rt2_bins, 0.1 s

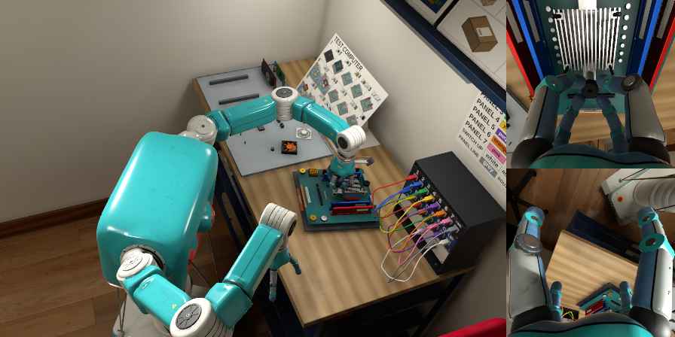R 367 -177 242, 0 0 -100, -24 97 0, 126, tips 0 -73 123, 72 0 123, 0 72 123, -72 0 123. L 534 301 96, -1 0 -100, 87 -50 -1, 25, tips 0 19 122, 17 0 122, 0 -20 123, -20 0 123. Base. Camera 388 -826 1326, -9 67 -73, 98 19 5

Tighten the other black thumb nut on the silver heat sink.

0 128 128 128 128 128 128 0 128 128 128 128 128 128 128 128 128 128 128 128 128 127 128 129 127 171 203 128 128 128 129 128 129 128 128 128 128 128 128 128 128 128
